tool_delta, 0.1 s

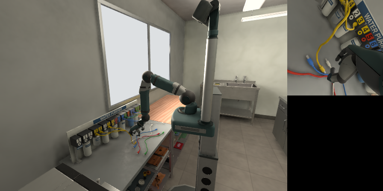R -106 688 1144, 4 99 15, -97 0 23, 16, tips 17 25 107, 17 69 107, 6 43 74. Base. Camera 768, -1 25 97, 100 4 0

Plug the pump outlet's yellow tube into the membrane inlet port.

R500500502500500500501t500500499i501501500m500500500 B500500500
